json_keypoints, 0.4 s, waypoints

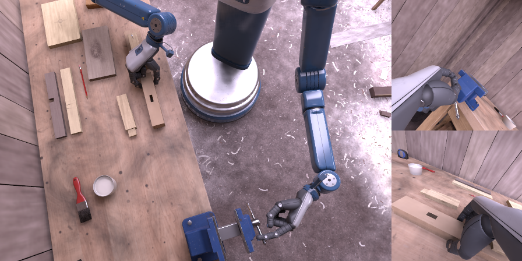R 523 -175 881, 20 20 -96, 71 -70 0, 28, tips 22 29 176, 22 95 178, 9 62 102, -14 57 91, -30 56 82. L 777 475 916, 42 -89 -19, -91 -40 -11, 0, tips 46 -111 134, 41 -156 172, 7 -57 91, -14 -53 83, -31 -53 77. Camera 847 246 1886, -23 -12 -97, -48 88 0
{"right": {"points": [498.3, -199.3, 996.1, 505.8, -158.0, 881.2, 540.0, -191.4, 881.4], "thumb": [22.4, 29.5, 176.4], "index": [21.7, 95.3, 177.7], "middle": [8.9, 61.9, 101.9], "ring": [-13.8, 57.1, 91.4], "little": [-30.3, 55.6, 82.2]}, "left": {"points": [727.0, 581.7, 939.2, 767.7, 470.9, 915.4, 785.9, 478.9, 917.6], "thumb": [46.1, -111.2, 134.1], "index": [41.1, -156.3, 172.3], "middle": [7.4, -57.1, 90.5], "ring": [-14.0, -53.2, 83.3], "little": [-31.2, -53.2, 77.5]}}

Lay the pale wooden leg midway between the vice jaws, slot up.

{"right": {"points": [498.1, -199.3, 1001.8, 511.7, -163.8, 886.9, 534.6, -186.2, 887.2], "thumb": [24.4, 63.8, 167.3], "index": [26.9, 62.7, 166.6], "middle": [8.9, 61.7, 94.5], "ring": [-13.7, 57.0, 84.9], "little": [-28.9, 56.9, 76.9]}, "left": {"points": [727.1, 581.6, 939.2, 767.8, 470.8, 915.4, 786.0, 478.8, 917.6], "thumb": [46.0, -111.1, 134.3], "index": [40.8, -155.5, 172.4], "ring": [-14.2, -53.5, 84.1], "little": [-30.9, -53.0, 77.4]}}
